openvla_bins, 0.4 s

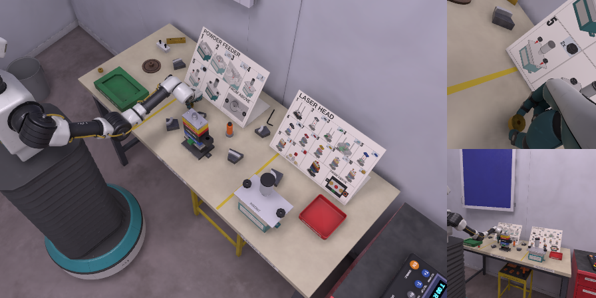R -156 -216 1908, 0 55 84, 27 -81 53, 10, tips 15 28 124, 16 63 125, 6 44 66, -10 40 58, -21 40 53. Base. Camera 1503, 0 -55 -84

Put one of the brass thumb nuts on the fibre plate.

128 94 75 128 128 128 0 128 128 128 128 128 128 128 128 126 128 129 127 128 128 127 128 128 128
